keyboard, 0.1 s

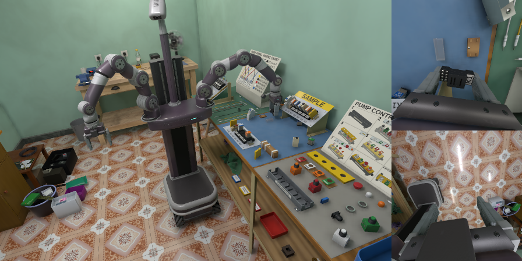R -588 635 1012, 0 100 0, -95 0 -32, 94. L 473 729 1405, 0 100 -1, -9 1 100, 71. Base. Camera 776, -5 51 86, 99 10 0

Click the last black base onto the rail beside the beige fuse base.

L> a16 r16 s9 q6 x10
